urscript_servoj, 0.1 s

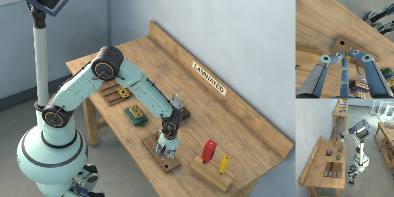R joints 31 24 104 7 44 -140, 402 -251 92, 1 0 -100, -24 97 0, 11, tips 0 -8 148, 13 10 148, -13 9 147. Torso joints 268. Base. Camera -16 -995 1317, 26 65 -71, 94 -33 5
servoj([0.5477, 0.4263, 1.8221, 0.1142, 0.7662, -2.4382])
rq_move(235)
set_thumb([0.000, -0.008, 0.148])
set_index([0.013, 0.010, 0.148])
set_middle([-0.013, 0.009, 0.147])
set_torso([0.268])
set_base([0.000, 0.000, 0.0000])

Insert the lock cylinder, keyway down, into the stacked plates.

servoj([0.4919, 0.3470, 1.8837, 0.1024, 0.7806, -2.3739])
rq_move(255)
set_thumb([0.000, -0.003, 0.146])
set_index([0.007, 0.007, 0.145])
set_middle([-0.007, 0.006, 0.144])
